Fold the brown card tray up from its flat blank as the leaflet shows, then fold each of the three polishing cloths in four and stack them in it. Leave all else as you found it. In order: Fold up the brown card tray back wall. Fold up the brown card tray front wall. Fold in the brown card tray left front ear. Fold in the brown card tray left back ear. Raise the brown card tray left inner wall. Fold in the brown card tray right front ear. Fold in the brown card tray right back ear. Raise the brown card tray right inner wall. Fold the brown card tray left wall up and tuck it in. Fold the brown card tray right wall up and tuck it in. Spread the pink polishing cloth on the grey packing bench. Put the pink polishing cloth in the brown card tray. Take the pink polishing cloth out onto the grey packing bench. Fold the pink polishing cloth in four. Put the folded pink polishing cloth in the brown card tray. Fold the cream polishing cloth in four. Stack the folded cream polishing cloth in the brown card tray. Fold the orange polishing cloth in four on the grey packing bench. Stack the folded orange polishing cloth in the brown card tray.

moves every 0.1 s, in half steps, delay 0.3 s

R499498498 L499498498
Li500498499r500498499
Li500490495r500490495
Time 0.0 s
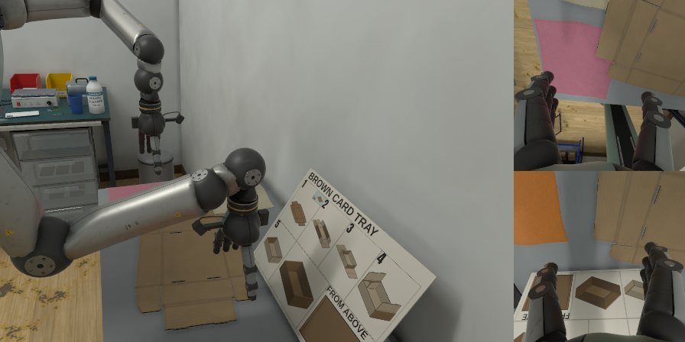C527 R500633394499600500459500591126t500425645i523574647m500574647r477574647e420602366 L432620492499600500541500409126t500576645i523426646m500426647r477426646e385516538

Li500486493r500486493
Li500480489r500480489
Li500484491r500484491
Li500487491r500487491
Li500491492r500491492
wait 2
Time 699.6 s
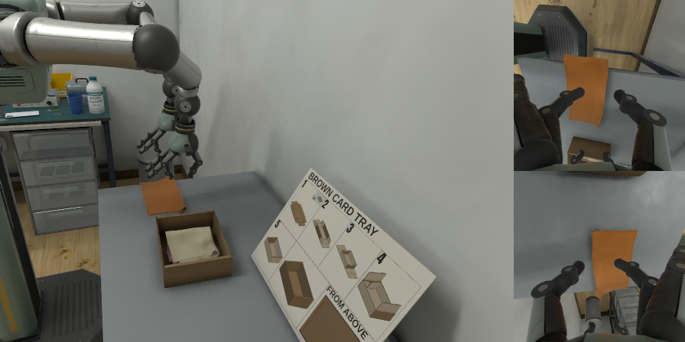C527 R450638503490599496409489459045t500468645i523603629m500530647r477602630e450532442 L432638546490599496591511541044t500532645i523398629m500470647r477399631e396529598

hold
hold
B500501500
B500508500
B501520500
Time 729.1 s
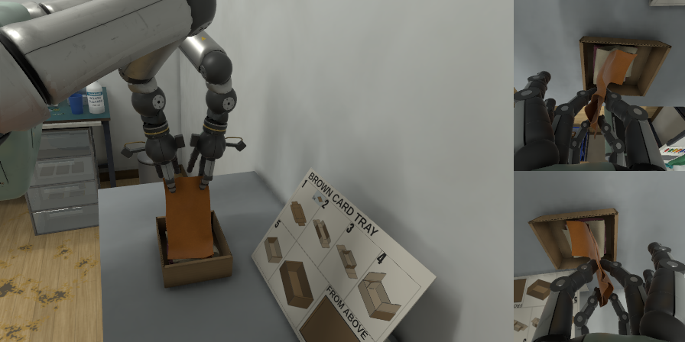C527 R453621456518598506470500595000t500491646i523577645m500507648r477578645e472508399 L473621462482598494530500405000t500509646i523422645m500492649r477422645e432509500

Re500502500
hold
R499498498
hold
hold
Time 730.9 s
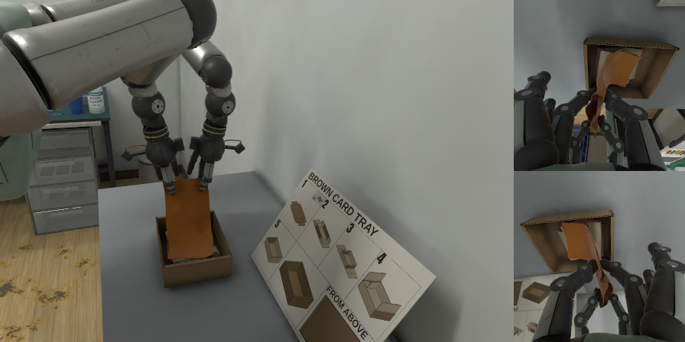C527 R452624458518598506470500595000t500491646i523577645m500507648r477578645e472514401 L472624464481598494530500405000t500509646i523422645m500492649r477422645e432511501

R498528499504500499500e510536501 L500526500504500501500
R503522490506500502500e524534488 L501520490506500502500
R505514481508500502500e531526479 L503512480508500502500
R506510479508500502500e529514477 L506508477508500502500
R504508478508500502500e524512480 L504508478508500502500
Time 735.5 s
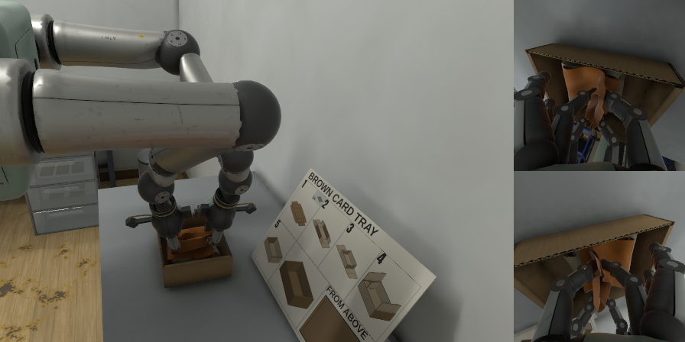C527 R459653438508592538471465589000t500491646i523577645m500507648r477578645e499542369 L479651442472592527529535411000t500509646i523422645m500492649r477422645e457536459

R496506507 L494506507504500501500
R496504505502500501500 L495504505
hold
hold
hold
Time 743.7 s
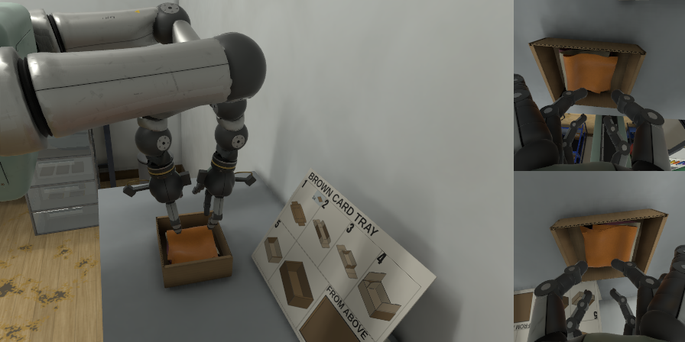C527 R460634434516598511470495595035t500473645i523603629m500526646r477598633e493527381 L480633440480598499531505405036t500527645i523397629m500474646r477398630e448524483

R499500498 L499498498
hold
R499498498 L499498498
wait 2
R496510507508500502500t500501500m500498500 L498510508510500503500t500498500m500501500
R494522515517500505500t500505500m500495500 L495522517517500505500t500495500m500505500
R493526517521500506500t500508500m500492500e517528476 L492526521521500506500t500491500m500508500
R493526517521500506500t500511500m500490500e517530476 L492524521521500506500t500490500m500511500
R491526518521500506500t500503500i500499501m500495499r500504497e518534472 L490526522521500506500t500495500m500504500
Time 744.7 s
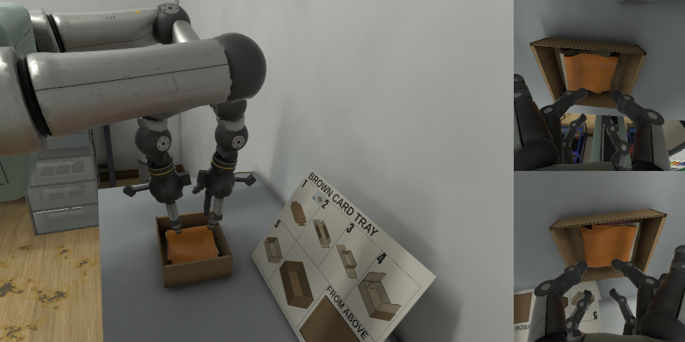C527 R459636436514598516470489595033t500474645i523603629m500524646r477598633e494530379 L480636442478597505530512405033t500526645i523397629m500475646r477398630e450525480

R491526518521500506500i500500501m500499500r500504496e517538467 L490528522521500506500t500495500m500505500
R493524519521500506500t500501500m500498500e518540464 L493526519521500506500t500495500m500505500
R492526514519500507500t500504500m500496500e516540463 L494526515519500505500t500495500
R494526515519500507500m500496500e512540464 L494524513517500505500t500495500m500505500
R494528515519498505500t500504500i500501499m500495500e513542462 L494526513517500505500t500499500m500501500
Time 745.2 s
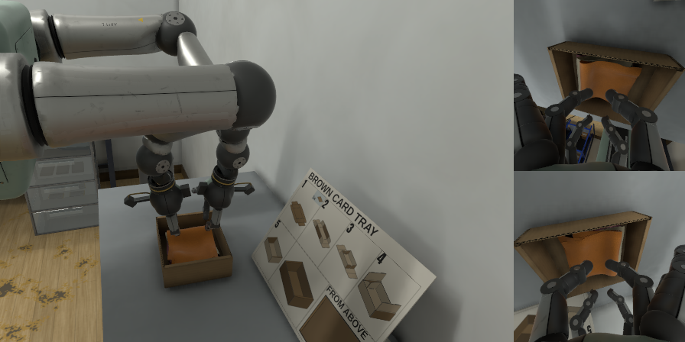C527 R458644442509593535471469591019t500480645i523603629m500517646r477601630e498538372 L478643448472593523529531410015t500517645i523397629m500484646r477398630e455530469

R492528514519500505500t500504500m500496500e510540465 L492528514519500505500t500496499i500501501m500506498r500501501
R492526512517500505500t500504500m500496500 L494526515517500505500t500499500i500501500m500501500r500500499
R496524507512500503500t500500501m500499500 L493524509512502503500t500498499m500502499
R497520503t500503499i500500499m500495498r500499502 L497520503t500496498i500501501m500506498r500501501
R498520501t500501500i500501499m500499500r500501500 L498520501t500500501i500498498m500499500r500497498
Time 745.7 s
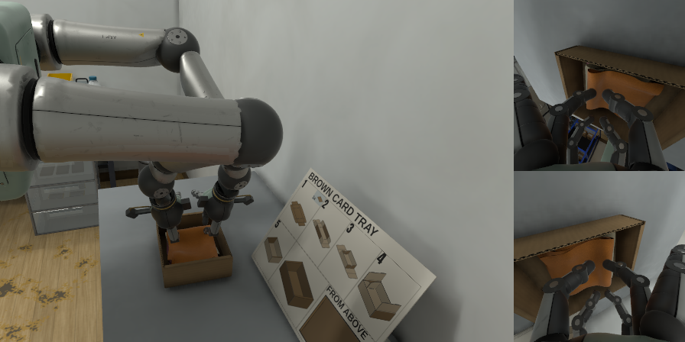C527 R456651446505587549473453584007t500486645i523601631m500511646r477602629e500549364 L477651452467587538527547416004t500512645i523398629m500490646r477398630e458538458

R497518503t500502499m500498499r500500501 L497518503t500497499m500504499r500497498
R496508505t500504498i500502499m500495498r500497503 L495510505t500495498i500501501m500507497r500501501
R493500509t500508497i500498502m500489495r500494505 L495500509t500501501i500497497m500498502r500498498
R493496510t500508497i500494505m500488495r500494505 L495494511t500499500i500497497m500500501
R493496510i500494505m500491496r500494505 L493494510t500502501m500496502
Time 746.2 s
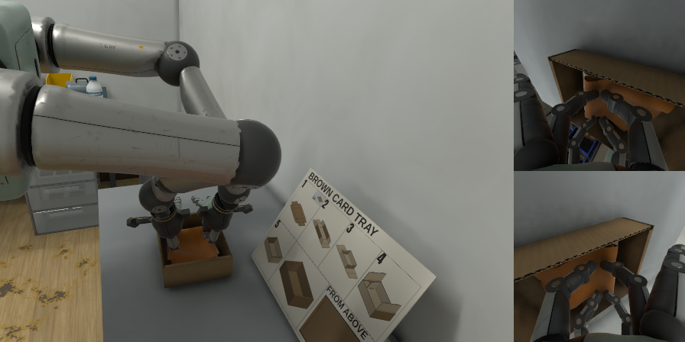C527 R456656447504586551473452583003t500487644i523600632m500508646r477603629e500553363 L476656453467586540526549417000t500510644i523401632m500493645r477399631e458542456

R495496511t500497502i500504496m500505503r500504496 L493496510i500496496m500498501r500497497
R495496511t500498502i500505496r500506495 L495496511i500496496
R495496511i500507494m500506502r500504496 L495496511
R495496509i500506494m500503501r500504496 L493496510
R495496509i500503497e497494512 L493496510
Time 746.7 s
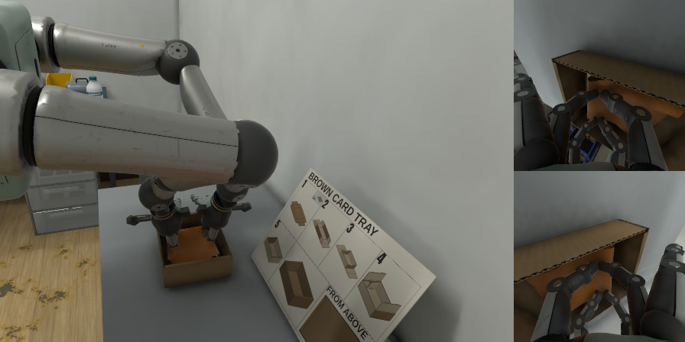C527 R455656450504586551473451583000t500490644i523597634m500506645r477598633e499554365 L475655456467586540526549417001t500510644i523401633m500491646r477400631e457540458

R495494511i500502498 L495496509
R495494511i500504497 L495496509i500496496
R493496509 L495496509
Ri500502498 L496496505
hold
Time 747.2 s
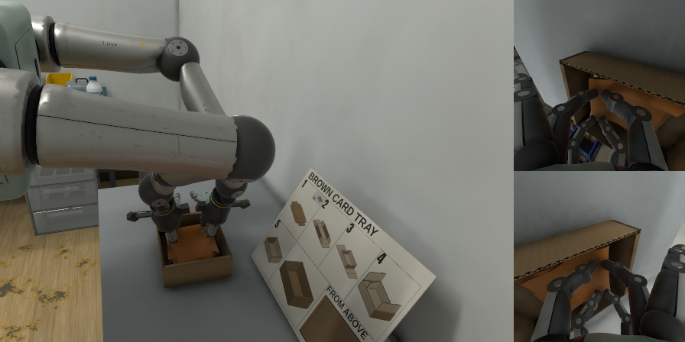C527 R454655453504586551473451583003t500488645i523600632m500510647r477602629e498553368 L474654459467586540526549417002t500511645i523402633m500491647r477399631e457539461

Li500496496
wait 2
R497498503 L495498503
R496500507502500501500 L494500507502498501500i500496496
R495500509501500502500 L495500509
R496498507501500502500 L494498507
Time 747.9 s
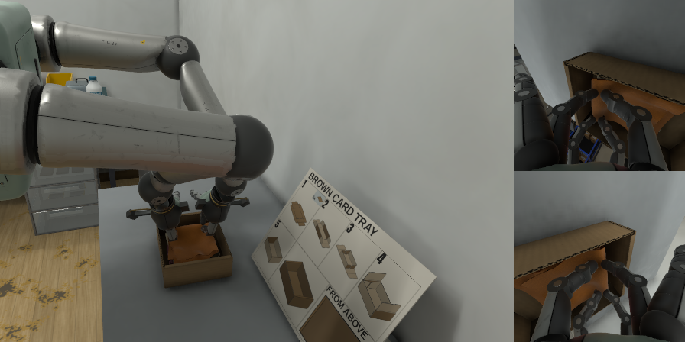C527 R454654453504586551473452583003t500488645i523603629m500510647r477602629e497553369 L474654460467586540526549417002t500511645i523402633m500491647r477399631e457539462

R497488503500500500500 L495488505
R498478499499500498500 L498476501496500499500i500496496
R500472500497500497500 L498472499
R498470499492500498500t500499500m500501500 L496470499494500498500t500502500m500498500
R501460490485500496500t500495500m500505500e492456529 L501460490485500494500t500506500m500494500
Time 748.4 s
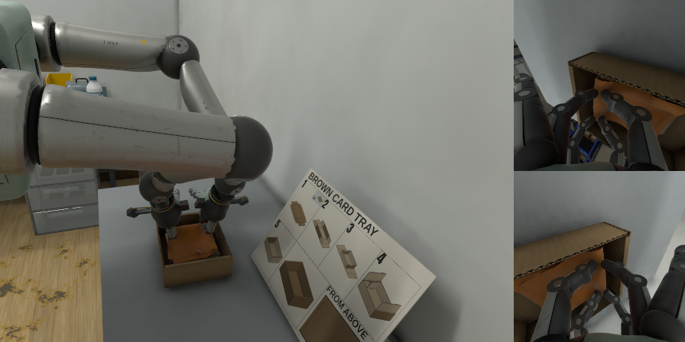C527 R453653455503585552474451583003t500488645i523603629m500510647r477602629e497552370 L473653462467585540527549417002t500511645i523402634m500491647r477399631e456537464

R505450481477500494500t500492500m500508500e487438538 L503450480475500491500t500509500i500496496m500491500
R506444477472500490500t500489500m500511500 L504446476472500490500t500511500m500489500
R505446474470500490500t500499500m500501500 L504448476471500492500t500501500m500499500
R505452474474500491500t500499500m500501500 L505454474475500493500t500502500m500499500e477466539
R507460475479500492500t500498500m500502500 L507460475481500495500t500503500i500496497m500497500
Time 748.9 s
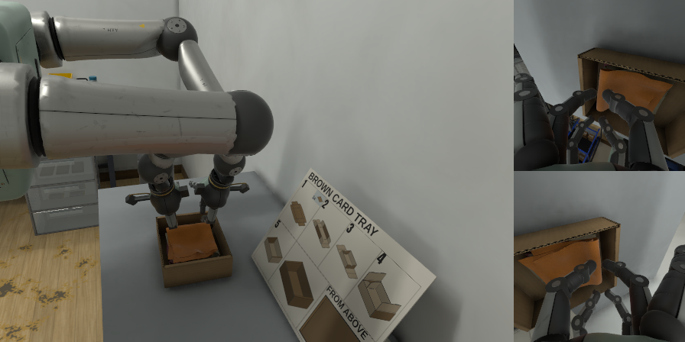C527 R455641452508592538471466589016t500482645i523603629m500516647r477602629e496540377 L475641458472593525529533410017t500518645i523403634m500483647r477399631e452526476

R507464473481500493500t500493500m500507500 L507464473483500495500t500508500m500492500
R509464474481500495500t500490500m500510500 L507464475483500495500t500511500m500489500
R507462475481500495500t500488500m500512500 L507464475481500493500t500512500i500496496m500488500
R506466477483502493500t500489500m500511500e483456516 L504466476483500493500t500510500m500490500
R502478486489500495500e486464513 L500480485490500497500i500496497m500494500
